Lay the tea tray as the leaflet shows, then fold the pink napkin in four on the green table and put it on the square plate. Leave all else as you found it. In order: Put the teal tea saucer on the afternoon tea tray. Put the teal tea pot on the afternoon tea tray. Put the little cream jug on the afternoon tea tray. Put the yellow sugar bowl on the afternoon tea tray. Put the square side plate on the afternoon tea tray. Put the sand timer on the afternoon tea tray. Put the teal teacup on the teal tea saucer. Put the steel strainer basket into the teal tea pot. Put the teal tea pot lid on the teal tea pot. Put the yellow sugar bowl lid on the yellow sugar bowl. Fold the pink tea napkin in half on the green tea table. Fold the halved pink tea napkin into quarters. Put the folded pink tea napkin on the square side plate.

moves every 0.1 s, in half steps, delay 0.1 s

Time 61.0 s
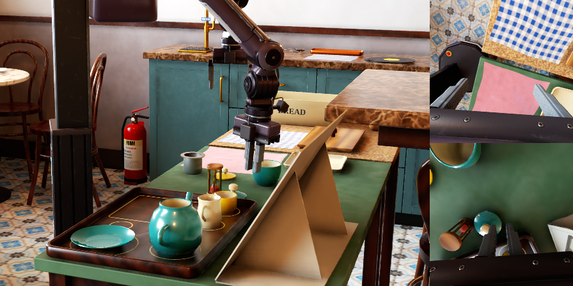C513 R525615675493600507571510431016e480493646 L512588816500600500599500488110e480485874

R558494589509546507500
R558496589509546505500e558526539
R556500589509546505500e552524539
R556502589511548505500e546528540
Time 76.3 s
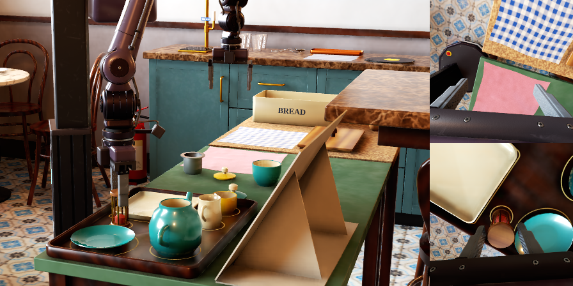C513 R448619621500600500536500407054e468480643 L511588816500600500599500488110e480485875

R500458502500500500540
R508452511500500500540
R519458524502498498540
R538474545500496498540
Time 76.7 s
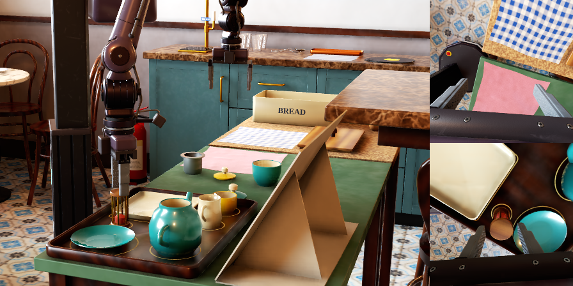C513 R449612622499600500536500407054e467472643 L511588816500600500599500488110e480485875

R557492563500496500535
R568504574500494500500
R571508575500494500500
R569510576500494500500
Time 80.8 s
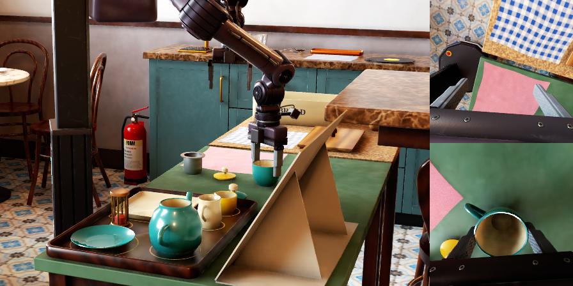C513 R535627710500600500559500419078e491520662 L511588816500600500599500488110e480485874

R498498500500500500490
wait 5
R496482499
R491466493
R476454475500496500500
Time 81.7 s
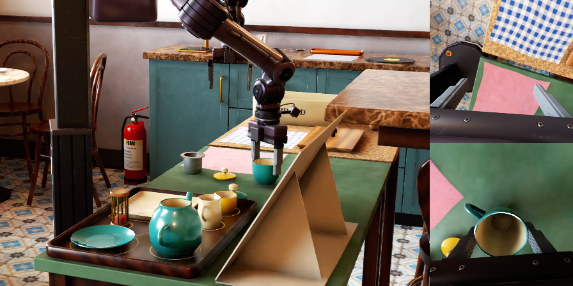C513 R534625710500600500559500419078e491520661 L512588816500600500599500488110e480485874

R461452453500490500500
R447458435500476500500
R440466425500460500500
R435472420500452500500
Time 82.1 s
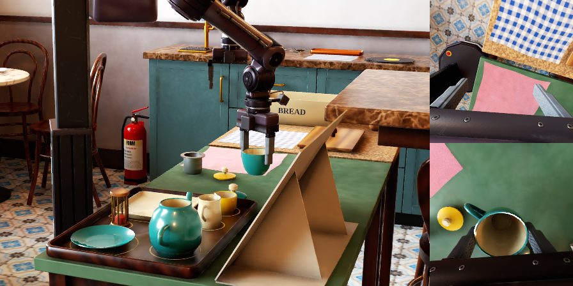C513 R525615698500600500569500428078e484509652 L511588816500600500599500488110e480485874

R435476420500446500500
R439480421500444500500
R441482425500444500500
R444484429500444498500
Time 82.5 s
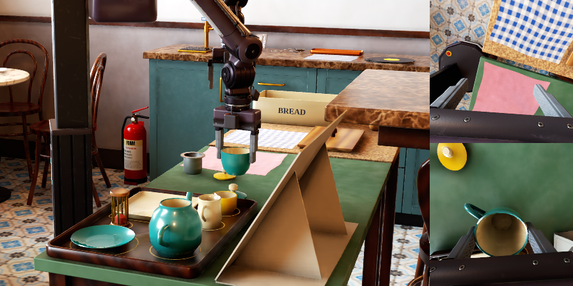C513 R512611680500600500593500462078e474490644 L511588816500600500599500488110e480485874

R446486431500442498500
R447488433500442500500
R448488432500444500500
R449490434500444500500
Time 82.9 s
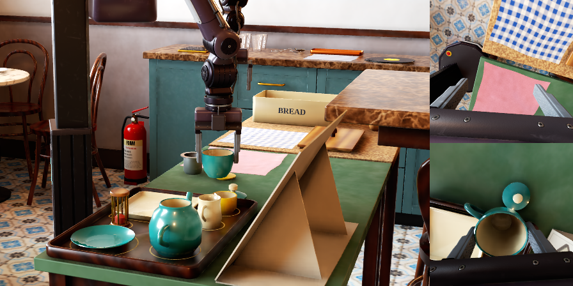C513 R500608664500600500600500506078e468475643 L511588816500600500599500488110e480485874

R451490436498442500500e486466504
R451492436498442500500
R451492436500444500500
R449494436500444500500
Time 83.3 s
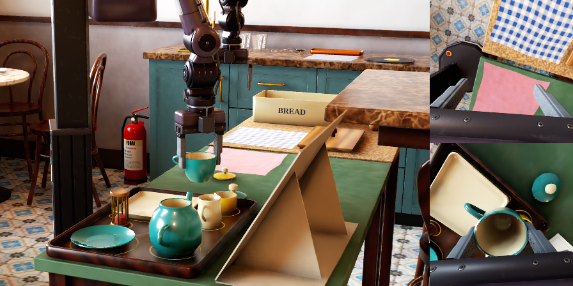C513 R489607650500600500587500549078e466466644 L511588816500600500599500488110e480485874

R451494436500442498500
R451494434500442498500
R451496434500442500500
R450496432500442500500
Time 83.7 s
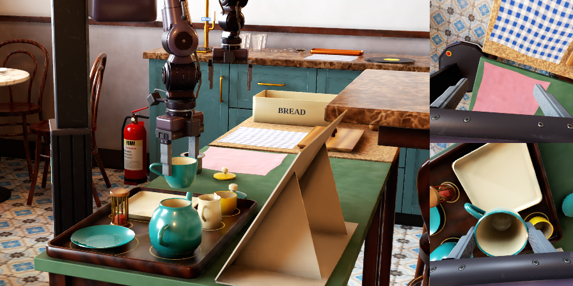C513 R479606635500600500558500582078e467462646 L511588816500600500599500488110e480485874

R448498430500444500500
R446500429498444500500
R444504429498442500500
R438506430500444500500
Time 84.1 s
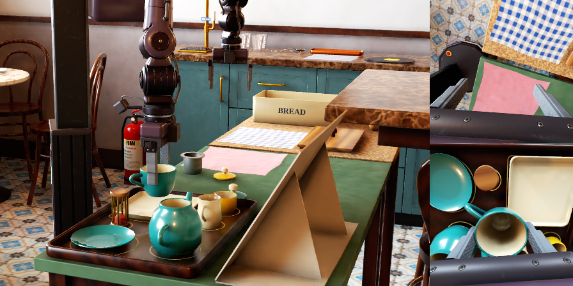C513 R468606619500600500517500599078e469464646 L511588816500600500599500488110e480485874

R432510428500444500500
R428518429500446498500
R426526431498450498500
R432530443498458500500
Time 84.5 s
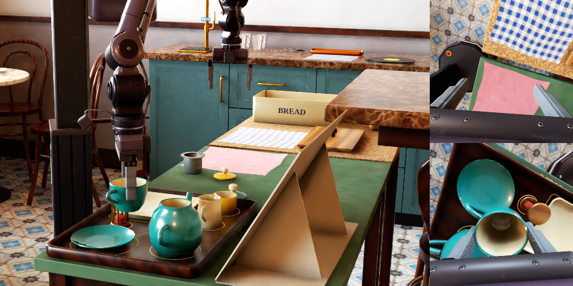C513 R453610602500600500474500597078e470475643 L511588816500600500599500488110e480485875

R446532459498470500500
R464534475498484500500
R478534489
R489528495
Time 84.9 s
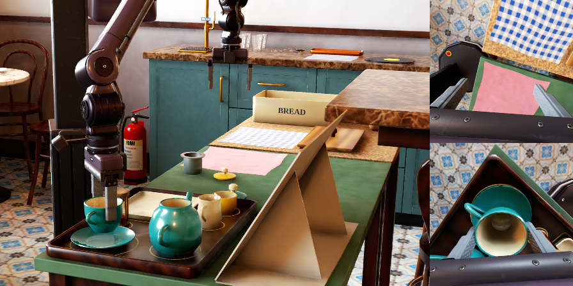C513 R443618594500600500456500590078e467493643 L511588816500600500599500488110e480485875

R496522501
R498516500
R496512503502500500510
R498506500
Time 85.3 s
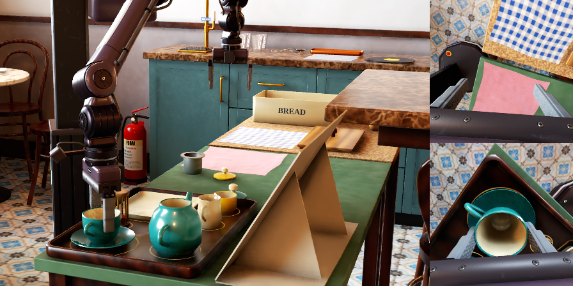C513 R442623594500600500456500590078e465500643 L512588816500600500599500488110e480485875

hold
hold
hold
hold
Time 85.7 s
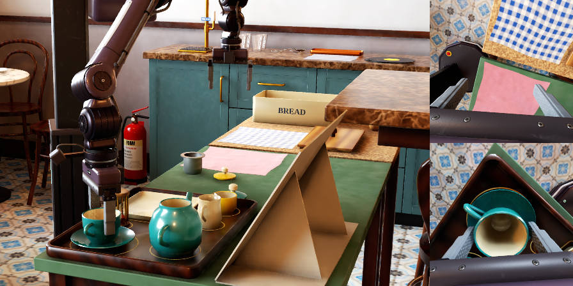C513 R442624594500600501456499590088e464502643 L511588816500600500599500488110e480485874

R498496502
hold
hold
hold
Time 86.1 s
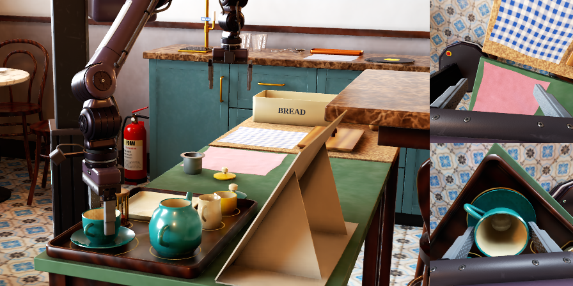C513 R442624594500600501456499590088e464501643 L511588816500600500599500488110e480485875

hold
R498478502
R499456504498500498503
R502442514
R504438532
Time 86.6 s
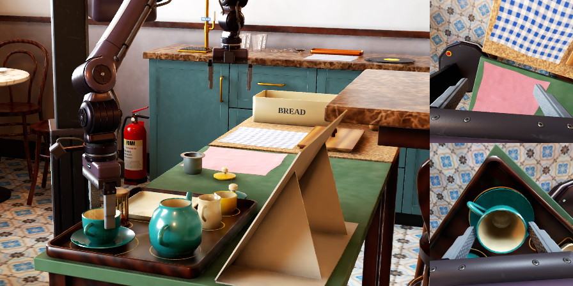C513 R442619594500600500456500590088e466496643 L511588816500600500599500488110e480485874

R514446561502502500500
R520460586
R524474600
R526484603
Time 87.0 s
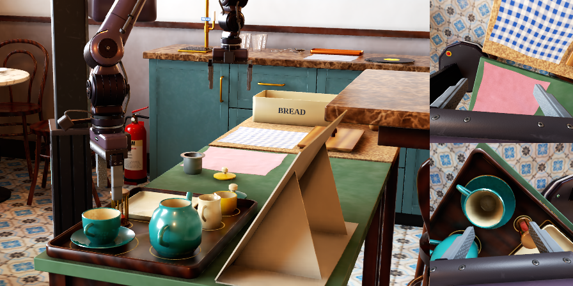C513 R445608606501600500457501590091e470477643 L511588816500600500599500488110e480485874

R526490603500502500500e502450512
R526494603e497460510
R528498601502502500500
R528500601
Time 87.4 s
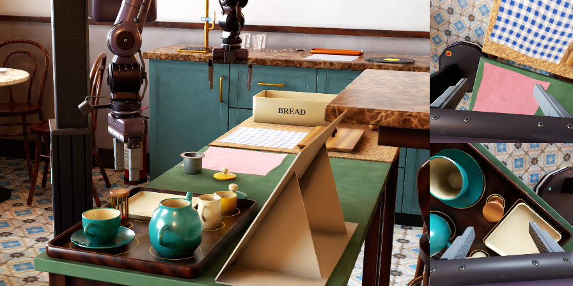C513 R452605629500600499458501591091e471465646 L511588816500600500599500488110e480485874

R528502601500502500500
R528504603
R530504603500502500500
R528506601
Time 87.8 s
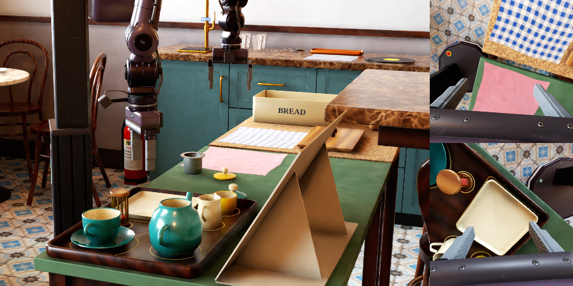C513 R459606652500600499459501591091e471462647 L511588816500600500599500488110e480485874

R528506601502502500500
R528506601502504500500
R528506603
R528506601500502500500
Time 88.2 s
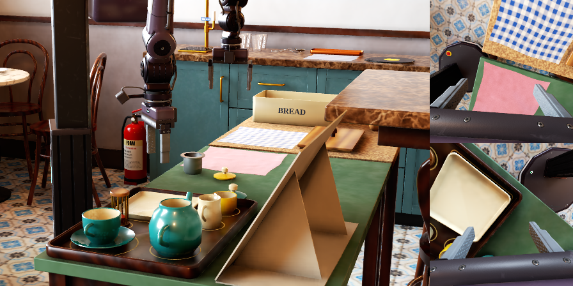C513 R466608674500600500461500592091e471467645 L511588816500600500599500488110e480485874

R528508601
R528510601500502500500
R528510603
R528512601500502500500
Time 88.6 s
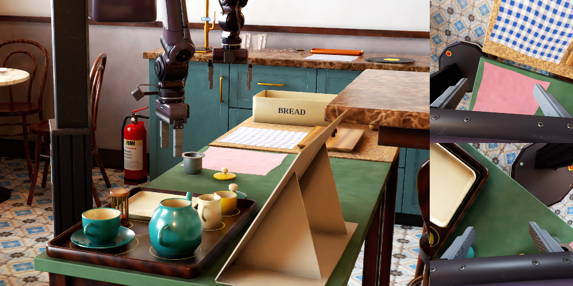C513 R472610697500600500462500592091e471483643 L511588816500600500599500488110e480485874

R528514601
R527512599
R525512598498502500500e539622561
R525512594
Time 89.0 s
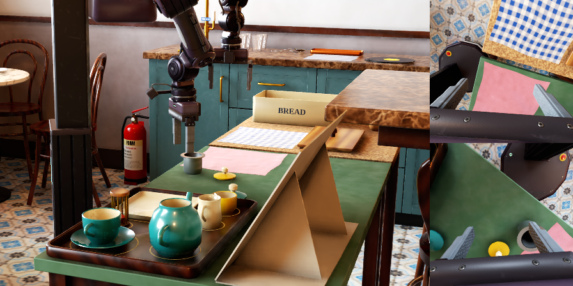C513 R479613719500600501463500593091e476510649 L511588816500600500599500488110e480485874

R518510574
R511508551
R503504526
hold
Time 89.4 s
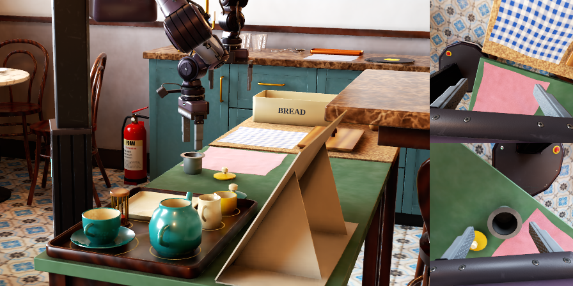C513 R484615736500600500464500593091e482529662 L512588817500600500599500488110e480485874

hold
hold
hold
hold
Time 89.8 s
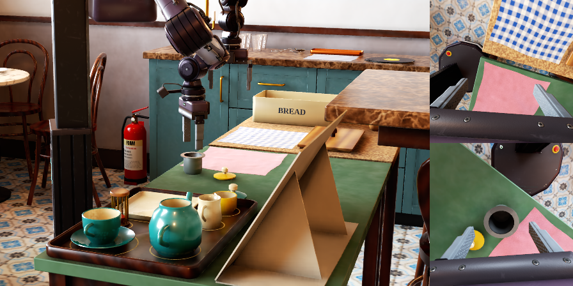C513 R484615737500600500464500593091e483530663 L511588816500600500599500488110e480485874

R500514500
R498528500
R496530501502502500500
R498526500
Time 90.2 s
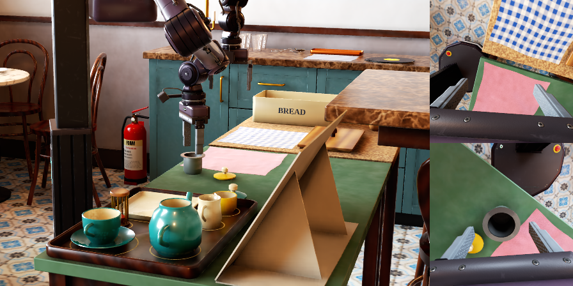C513 R484619737500600500464500593091e482530664 L511588816500600500599500488110e480485874

R498522500500500500500
R498516500
R498508500
hold
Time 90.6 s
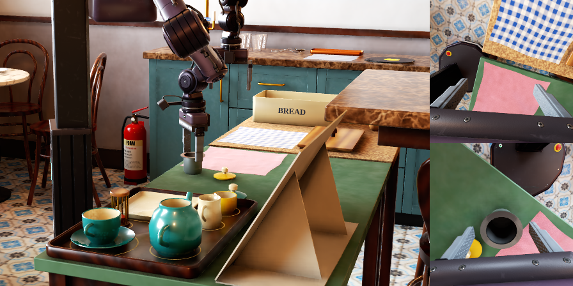C513 R484624737500600500464500593091e481531664 L511588816500600500599500488110e480485874

hold
R498498500500500500460
R498500500500500500460
R500500500500500500460
R498500500500500500460
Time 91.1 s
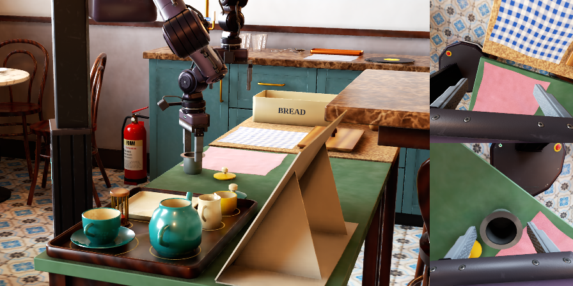C513 R484624737500600500464500593077e481531664 L511588816500600500599500488110e480485874

R498498500500500500460
R498498500500500500490
R498498500500500498490
R498500500500500498490
